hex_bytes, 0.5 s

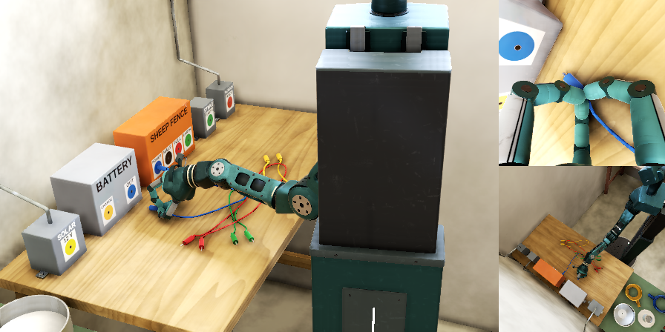R -307 973 1538, -59 78 21, 74 63 -26, 1, tips 0 -5 133, 10 6 138, -9 5 137. Base. Camera 983, -3 49 87, 100 6 0

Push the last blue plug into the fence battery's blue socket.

7F386C7B5800800800FEF800800800800800800800800800800800800
